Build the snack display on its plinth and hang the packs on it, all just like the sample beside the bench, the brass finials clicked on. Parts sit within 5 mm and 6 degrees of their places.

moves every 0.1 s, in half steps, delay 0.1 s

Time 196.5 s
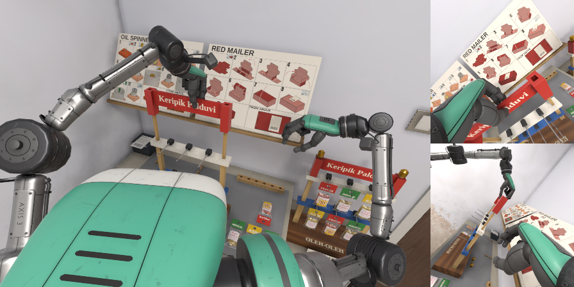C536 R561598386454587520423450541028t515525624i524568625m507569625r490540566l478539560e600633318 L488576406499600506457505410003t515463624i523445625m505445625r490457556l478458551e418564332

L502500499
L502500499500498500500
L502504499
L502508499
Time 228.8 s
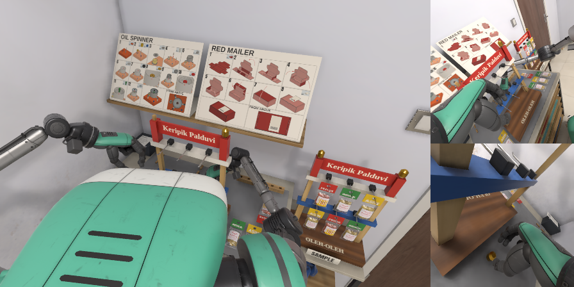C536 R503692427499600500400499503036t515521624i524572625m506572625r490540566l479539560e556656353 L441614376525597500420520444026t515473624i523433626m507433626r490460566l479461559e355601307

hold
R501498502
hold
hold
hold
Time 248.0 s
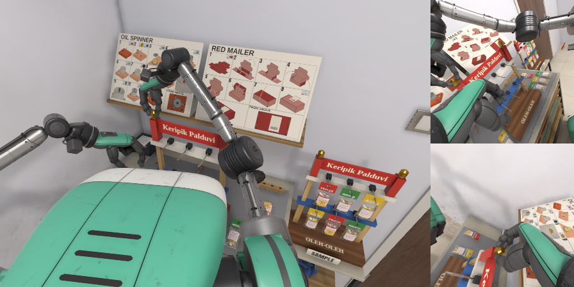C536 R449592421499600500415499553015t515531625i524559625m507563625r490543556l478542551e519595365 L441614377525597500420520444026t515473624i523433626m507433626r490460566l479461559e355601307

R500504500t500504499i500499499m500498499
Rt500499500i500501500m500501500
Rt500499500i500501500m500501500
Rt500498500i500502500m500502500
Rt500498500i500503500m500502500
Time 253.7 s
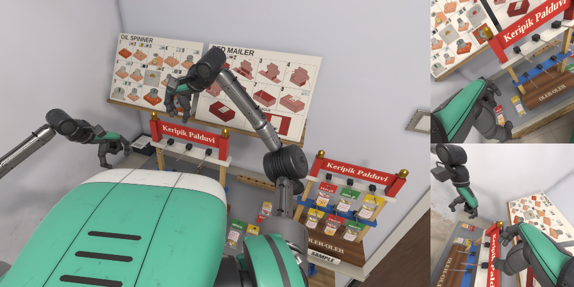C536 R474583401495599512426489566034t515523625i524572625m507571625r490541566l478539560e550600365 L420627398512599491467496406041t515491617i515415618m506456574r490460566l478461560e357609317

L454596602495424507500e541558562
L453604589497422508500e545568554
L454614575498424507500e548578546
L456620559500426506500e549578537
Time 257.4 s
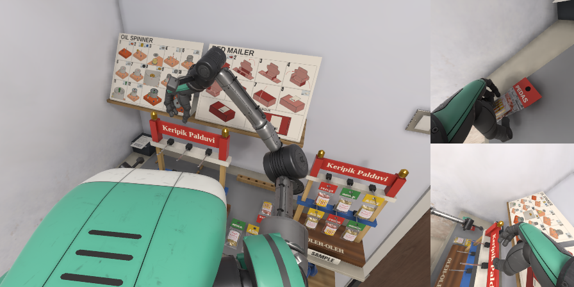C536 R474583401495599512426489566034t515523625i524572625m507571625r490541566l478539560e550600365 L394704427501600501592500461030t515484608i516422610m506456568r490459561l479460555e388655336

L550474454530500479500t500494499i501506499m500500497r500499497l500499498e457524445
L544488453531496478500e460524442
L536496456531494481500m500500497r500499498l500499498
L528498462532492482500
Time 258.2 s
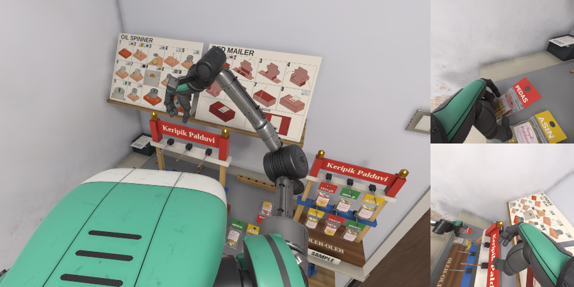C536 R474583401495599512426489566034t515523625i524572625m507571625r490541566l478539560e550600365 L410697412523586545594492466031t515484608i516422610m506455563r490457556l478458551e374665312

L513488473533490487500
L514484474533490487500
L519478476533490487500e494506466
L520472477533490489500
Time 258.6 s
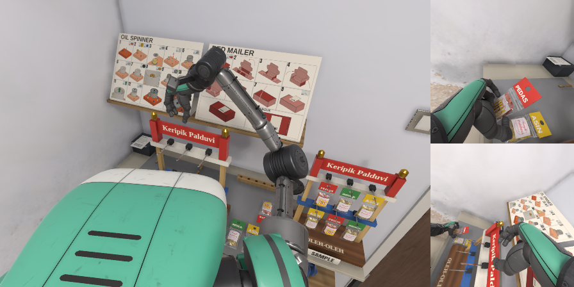C536 R474583401495599512426489566034t515523625i524572625m507571625r490541566l478539560e550600365 L413693407527569567595491471031t515484608i516422610m506455563r490457556l478459551e371667302

L524466476533492489500
L530458476536494490500
L537446478537496491500
L545436479536498492500
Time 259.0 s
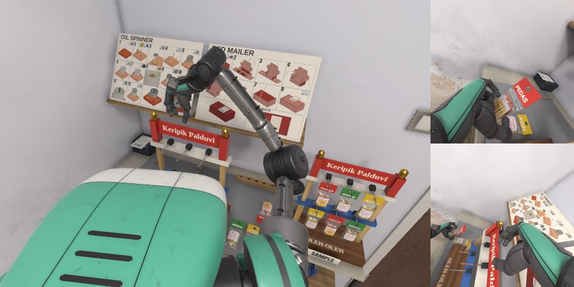C536 R474583401495599512426489566034t515523625i524572625m507571625r490541566l478539560e550600365 L418685402527547584596490475031t515484608i516422610m506455563r490457556l478459551e372670296

L554424479533500492500e534532494
L559418483532502494500e542534503
L559416486527502498500e540526515
L562416489524504500500e538518528
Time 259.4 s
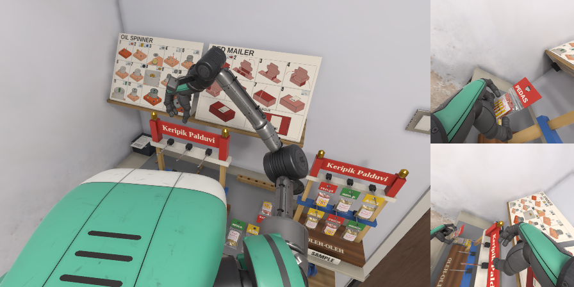C536 R474583401495599512426489566034t515523625i524572625m507571625r490541566l478539560e550600365 L430668398529524593596491473031t515484608i516422610m506455563r490457556l478459551e378676294

L563416490521508500500e539514538
L566418493517508501500e541512544
L565420496515508502500e543508550
L558430500515508502500
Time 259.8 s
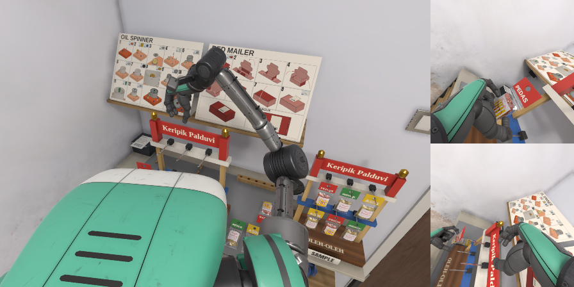C536 R474583401495599512426489566034t515523625i524572625m507571625r490541566l478539560e550600365 L443650396533509594595496468031t515484608i516422610m506455563r490457556l478459551e387679302

L544452504511508501500
L528470505508506501500
L511488504
hold
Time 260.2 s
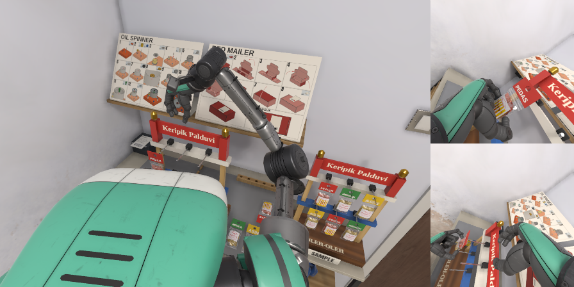C536 R474583401495599512426489566034t515523625i524572625m507571625r490541566l478539560e550600365 L454638397537501593593500463031t515484608i516422609m506455563r490457556l478459551e394680310

hold
hold
L503500497501500502500
L503500497504500505500
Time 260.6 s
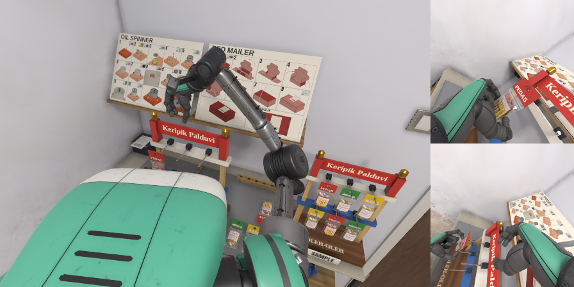C536 R474583401495599512426489566034t515523625i524572625m507571625r490541566l478539560e550600365 L454638397538501593593500462031t515484608i516422609m506455563r490457556l478459551e394680310

L504500502
L505502509
L508502515
L507504517
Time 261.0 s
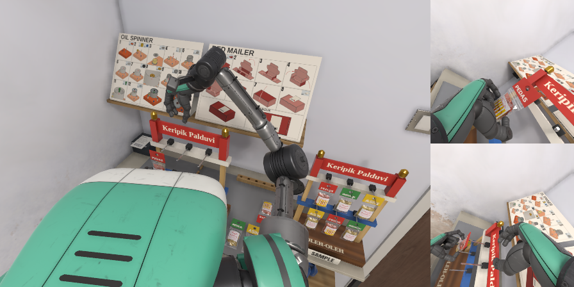C536 R474583401495599512426489566034t515523625i524572625m507571625r490541566l478539560e550600365 L455638397538500593593502462031t515484608i516422609m506455563r490457556l478459551e395680310

L507504520
L507502520
L509502519e506496516
L509502519
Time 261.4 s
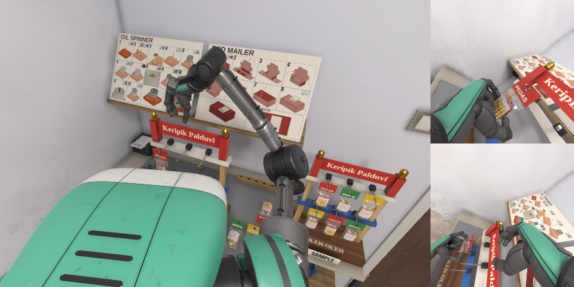C536 R474583401495599512426489566034t515523625i524572625m507571625r490541566l478539560e550600365 L456639402538500593593502462031t515484608i516422609m506455563r490457556l478459551e397680312

L507500517
L505500512
L502500506
hold
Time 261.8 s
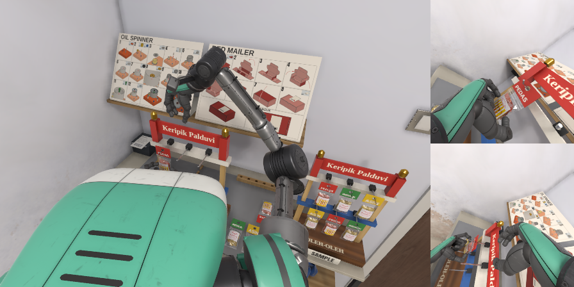C536 R474583401495599512426489566034t515523625i524572625m507571625r490541566l478539560e550600365 L458639405538500593593502462031t515484608i516422609m506455563r490457556l478459551e398679315

hold
hold
L499502498500502500500
L497504497
L497504497498502501500
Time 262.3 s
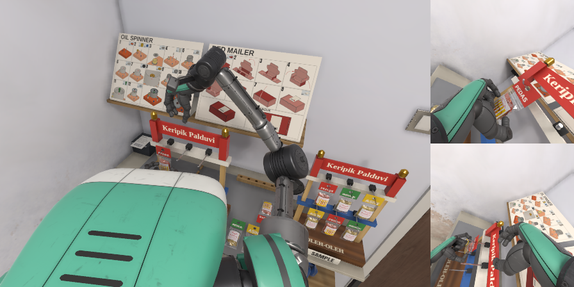C536 R474583401495599512426489566034t515523625i524572625m507571625r490541566l478539560e550600365 L458639405538500592592502462031t515484608i516422609m506455563r490457556l478459551e398679315

L499504498t501495499i500504499
L500502500500500500500t500498500i500502500
Lt500501501i500500501
Lt499502502i500499502
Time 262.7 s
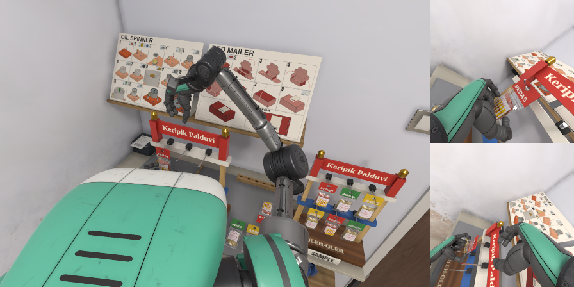C536 R474583401495599512426489566034t515523625i524572625m507571625r490541566l478539560e550600365 L458640405539501592592503461031t515484608i516422610m506455563r490457556l478459551e397679314

Lt499502504i500498504
Lt500504506i500496506m500500502r500501501l500501501
Lt500504506i500495506m500501506r500501502
Lt501504504i500496503m500502507r500502506l500501504
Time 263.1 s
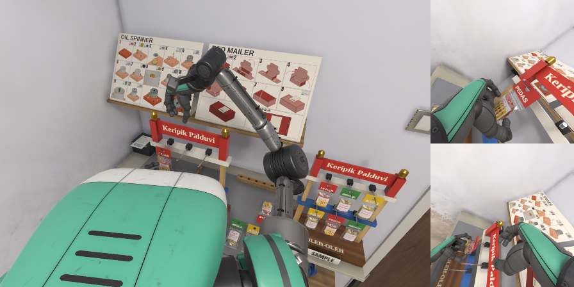C536 R474583401495599512426489566034t515523625i524572625m507571625r490541566l478539560e550600365 L458640405539500592592503461035t515487612i515419614m506455563r490457556l478459551e397679314

Lt500502502m500501507r500501504l501501504
Lm500500506r501502504l501501506
Lr501502503
Lr500501503l500499503
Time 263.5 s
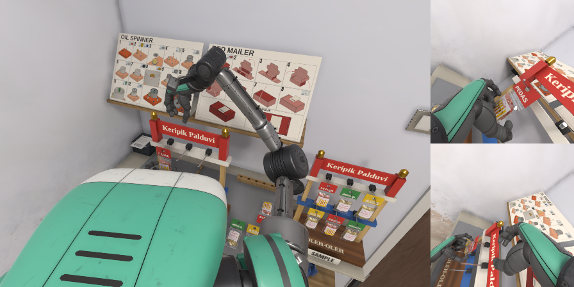C536 R474583401495599512426489566034t515523625i524572625m507571625r490541566l478539560e550600365 L458640405539500592592503461040t515491617i515415617m506457572r490460561l478461556e397679314

Ll500500502
Lr500500502
Lr500500502
Lr500499501
Lr500499501l501500500
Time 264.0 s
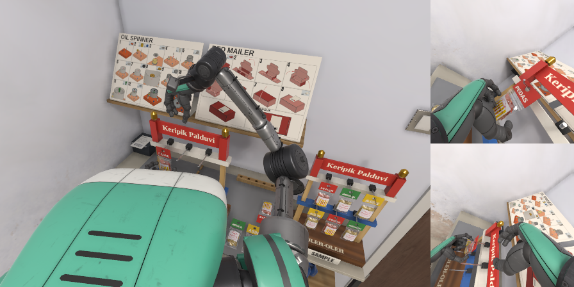C536 R474583401495599512426489566034t515523625i524572625m507571625r490541566l478539560e550600365 L458640405539500592592503461040t515491617i515415617m506456574r490461566l478461559e397679314

R501498502500502500500 L500500497i499501500
R508484509500506500500 L495500488t500500499i499500499
R519474518503510500500 L490500477i500500499
R541484538504512499500 L485498465
R566504554506514498500 L483498459e473500476
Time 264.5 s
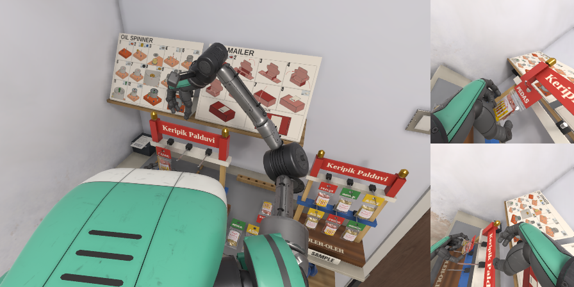C536 R476580403496599512428488569034t515523625i524572625m507571625r490541566l478539560e550598364 L457640403539501592592503461039t515490616i515416616m506456574r490460566l479461559e396679312

R583522552505516496500 L487500464e474498480
R589534541502518496500 L492500475
R590544527497520497500 L497500487
R591548513496522498500
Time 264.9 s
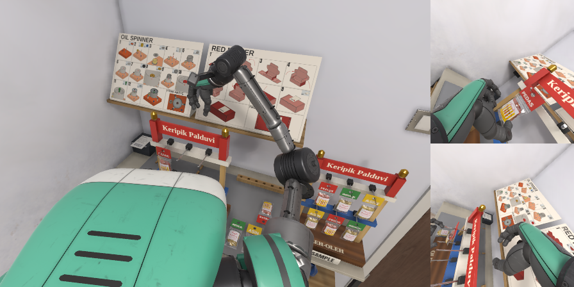C536 R493584414500599515437488577034t515523625i524572625m507571625r490541566l478539560e559602362 L454640395539501592592503461040t515490616i515415616m506456574r490460566l479461559e392679308

R591550500493526498500e564528470
R590550493492528499500e568528462
R587552485489528499500
R585556479486530502500
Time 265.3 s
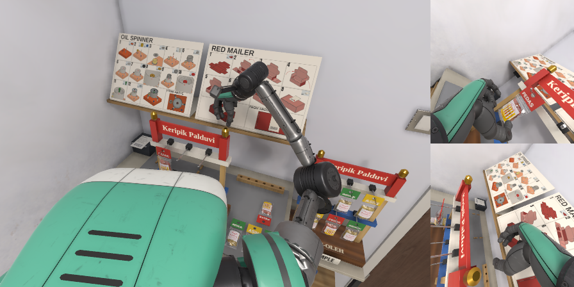C536 R512595415503599511452492588034t515523625i524572625m507571625r490541566l478539560e573609356 L453640395539501592592503461040t515490616i515415616m506456574r490460566l479461559e391679308

R583554473486532502500
R580556467486532502500
R576554463486534502500
R575554461487534503500
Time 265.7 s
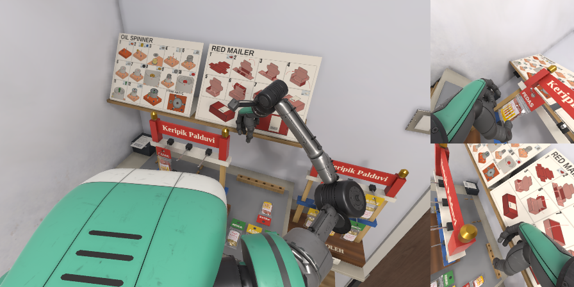C536 R531608409502600500474500597034t515523625i524572625m507571625r490541566l478539560e586615345 L453640395539501592592503461040t515490616i515415616m506456574r490460566l479461559e391680308

R571554459486534505500
R567554458486534505500
R562554456487534503500
R560554456487534503500
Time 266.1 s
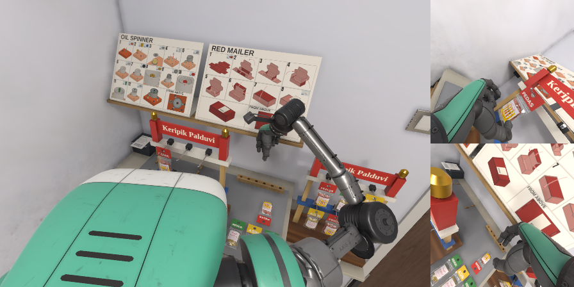C536 R546620400497599490500510600034t515523625i524572625m507571625r490541566l478539560e596617329 L453640395539500592592503461040t515490616i515415616m506456574r490460566l479461559e391680308

R556556454488534505500
R553556454490534504500
R550554454490534504500
R547554454491534505500
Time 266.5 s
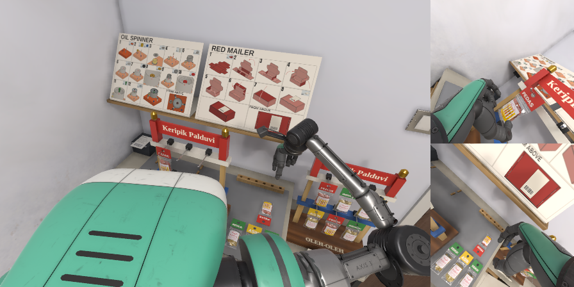C536 R558632390491598484525518595034t515523625i524572625m507571625r490541566l478539560e603614310 L453640395539500592592503461040t515490616i515415616m506456574r490460566l479461559e391680308

R543556455491536505500
R538556456493536504500e499482435
R533554458494534502500
R527550464496534501500
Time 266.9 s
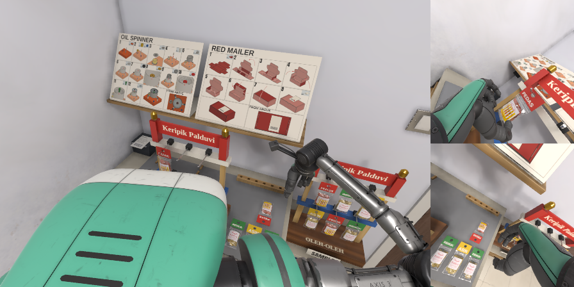C536 R567644380482597481548525584034t515523625i524572625m507571625r490541566l478539560e604608294 L453640395539500592592503461040t515490616i515415616m506456574r490460566l479461559e391680308

R516536476496526501500
R508520488496518501500
R503508495
R502502499500502500500
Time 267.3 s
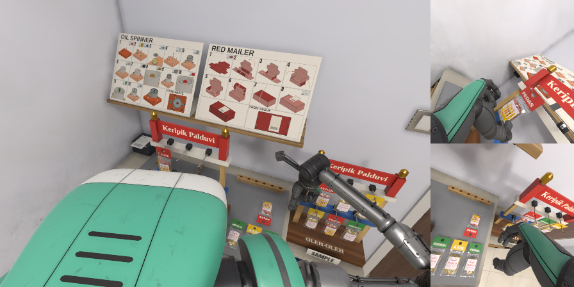C536 R571653374477596482563529572034t515523625i524572625m507571625r490541566l478539560e603606287 L453640395539500592592503461040t515490616i515415616m506456574r490460566l479461559e391680308

hold
hold
hold
L497502500
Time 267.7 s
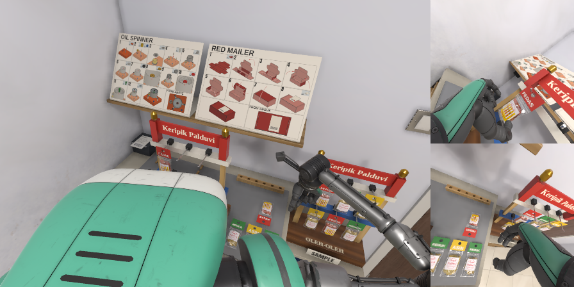C536 R571653374477596483564529571034t515523625i524572625m507571625r490541566l478539560e603606287 L453640395539500592592503461040t515490616i515415616m506456574r490460566l479461559e391680308

L496506501503500500500e502506485
L494512500504500499500e509514468
L490520498506498500500e516522454
L487528498507496502500e521526442
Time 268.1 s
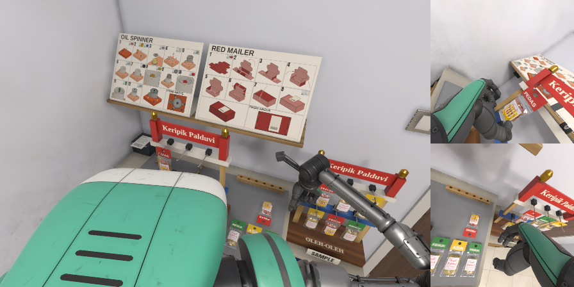C536 R571653374477596483564529571034t515523625i524572625m507571625r490541566l478539560e603606287 L452642395539498592592503461040t515490616i515415616m506456574r490460566l479461559e392681304

L486538493508498503500e525526428
L485548489505498506500e527524415
L484560485502498511500e530518407
L486570481500500516500e531512401
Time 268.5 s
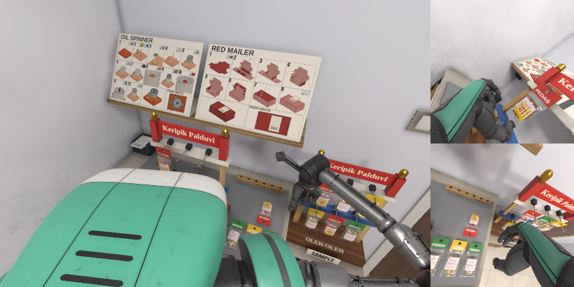C536 R571653374477596483564529571034t515523625i524572625m507571625r490541566l478539560e603606287 L449651393537496593593509463040t515490616i515415616m506456574r490460566l479461559e397686289

L490578474497502518500e531504401
L494582468493504519500e529496406
L497582466492504521500e527488413
L498578464490506519500e525486422
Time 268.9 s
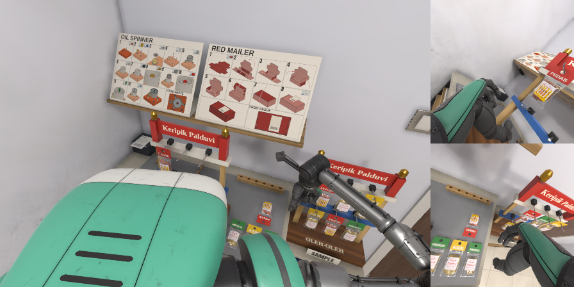C536 R571653374477596483564529571034t515523625i524572625m507571625r490541566l478539560e603606287 L447669387539505592590520461040t515490616i515415616m506456574r490460566l479461559e403687268

L499570466488508516500e520484435
L502556472489506512500e514486453
L501536480494504508500e509490471
L501518492497502505500e505494485
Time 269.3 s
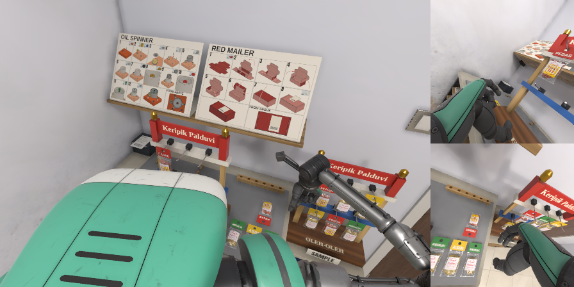C536 R571653374477596483564529571034t515523625i524572625m507571625r490541566l478539560e603606287 L447683380542516589585527455040t515490616i515415616m506456574r490460566l479461559e408684254

hold
hold
hold
hold
R500496500 L500494500
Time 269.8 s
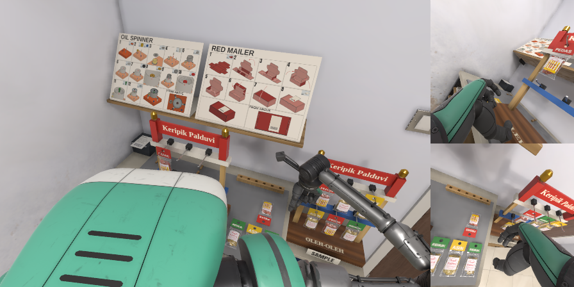C536 R571653374477596483564529571034t515523625i524572625m507571625r490541566l478539560e603605287 L447684380543517589584528454040t515490616i515415616m506456574r490460566l479461559e408683252

R500484500e499476498 L500484500e496488501
R500470500e497452497 L500470500e494474502
R499456498e499442496 L499456498e496462501
R499448498e499444498 L499450498e502460499
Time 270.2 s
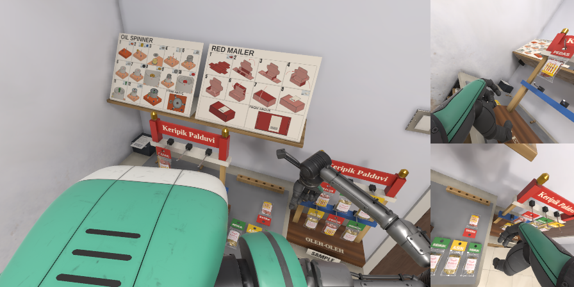C536 R571649374477596483564528571034t515523625i524572625m507571625r490541566l478539560e603601286 L448680380543517589584528454040t515490616i515415616m506456574r490460566l479461559e408681253

R500450500e499446498 L500450500e502460499
R500458500e502450499 L500458500e502460499
R500462500e502452499 L500462500e502460499
R500462500e500454500 L500462500e502460499
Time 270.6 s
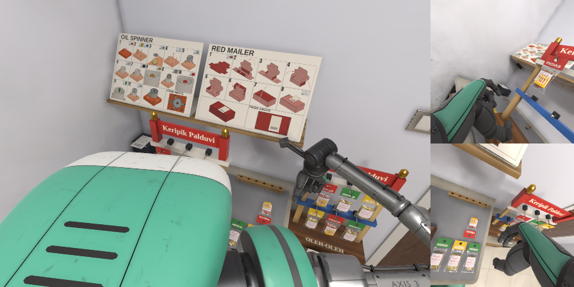C536 R571639374477596483564528571034t515523625i524572625m507571625r490541566l478539560e603589286 L447670380543517589584528454040t515490616i515415616m506456574r490460566l479461559e408672252

R500462500e500454500 L500462500e502460499
R500460500e500454500 L500460500e502460499
R500462500e500454500 L500462500e502460499
R498462501e500454500 L500462500e502460499
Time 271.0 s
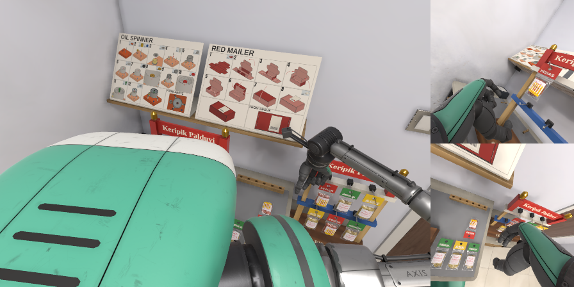C536 R571630374477596483564529571034t515523625i524572625m507571625r490541566l478539560e603579286 L447661380543517589584528454040t515490616i515415616m506456574r490460566l479461559e408664252

R498464501e498452501 L500464500e502460499
R498466501e498452501 L500466500e502460499
R500474500e498452501 L500474500e500460500
R500486500e498464501 Le500474500
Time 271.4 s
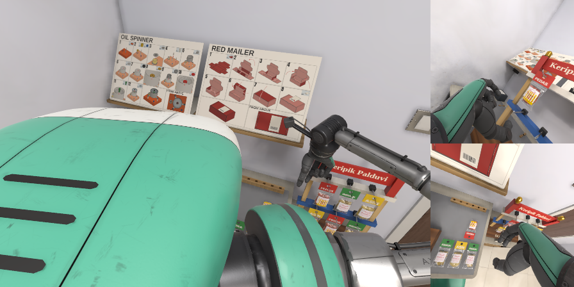C536 R571622374477596483564529571034t515523625i524572625m507571625r490541566l478539560e603569286 L448653380543517589584528454040t515490616i515415616m506456574r490460566l479461559e409655252

hold
R500502500 L500502500
hold
hold
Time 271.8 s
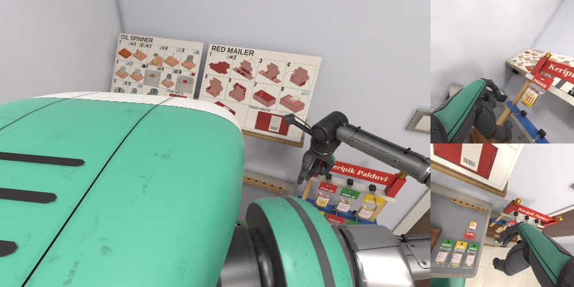C536 R571621374477596482564529571034t515523625i524572625m507571625r490541566l478539560e602564286 L448652380543517589584528454040t515490616i515415616m506456574r490460566l479461559e409652252

hold
B501504497
B504514491
L496498501 B507527483
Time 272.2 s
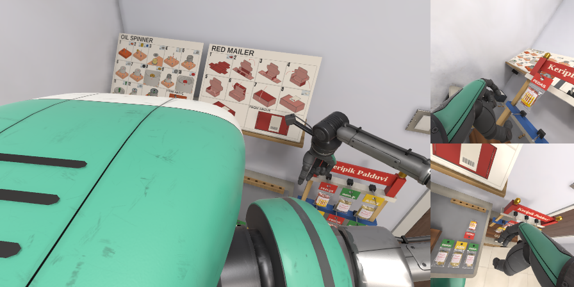C536 R571621373476596483564529571034t515523625i524572625m507571625r490541566l478539560e602564286 L448652380543517589584528454040t515490616i515415616m506456574r490460566l479461559e408652252

B511539476
B514549470
B516556466
B517559463
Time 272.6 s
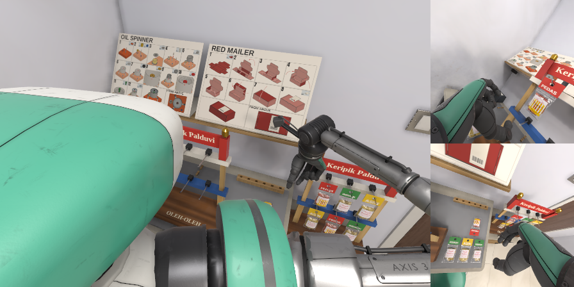C536 R559621369475596485570529566034t515523625i524572625m507571625r490541566l478539560e586564280 L437652385550517585580528447040t515490616i515415616m506456574r490460566l479461559e391652260

B517559463
B516557464
B515552467
B513544472
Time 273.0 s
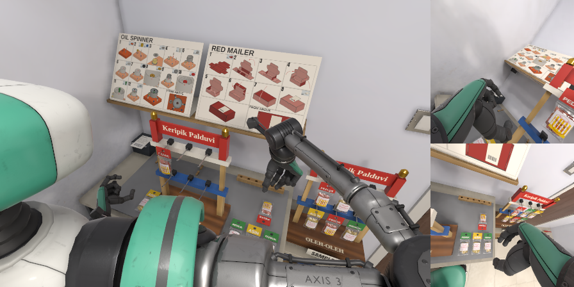C536 R542620364474596487577528558034t515523625i524572625m507571625r490541566l478539560e559564273 L422652394559517579574528439040t515490616i515415616m506456574r490460566l479461559e362652274

B510534478
B506522486
B502510494
hold
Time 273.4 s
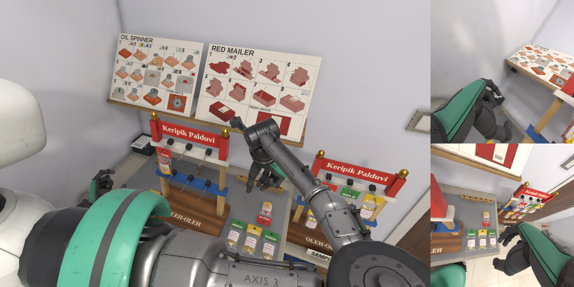C536 R532620363474596489580528553034t515523625i524572625m507571625r490541566l478539560e542564270 L414652399563517575570528434040t515490616i515415616m506456574r490460566l479461559e346652284

hold
hold
hold
hold
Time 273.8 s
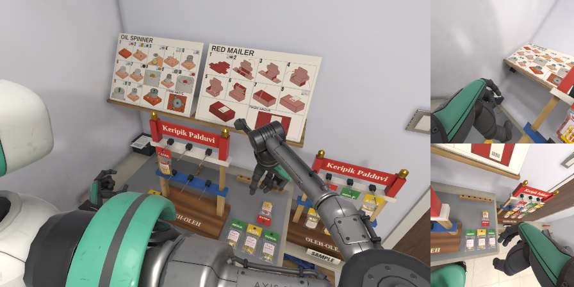C536 R534621362473596489580529553034t515523625i524572625m507571625r490541566l478539560e542564269 L416651398563517575570528435040t515490616i515415616m506456574r490460566l479461559e346652284

hold
hold
hold
hold
